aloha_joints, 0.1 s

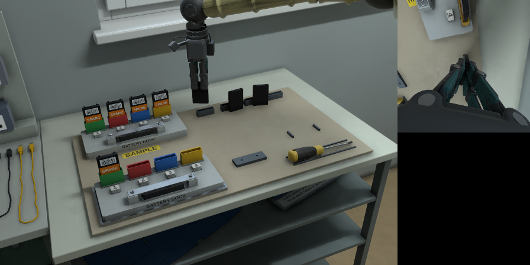R joints 112 26 57 66 118 78 -12, 948 -204 133, 0 0 -100, 68 -73 0, 8. Torso joints 500. Base. Camera 71 503 667, 66 -52 -54, -64 -76 -5
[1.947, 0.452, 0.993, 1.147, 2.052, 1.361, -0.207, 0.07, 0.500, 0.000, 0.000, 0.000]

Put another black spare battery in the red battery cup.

[1.993, 0.421, 0.956, 1.209, 2.092, 1.333, 0.168, 0.00, 0.500, 0.000, 0.000, 0.000]
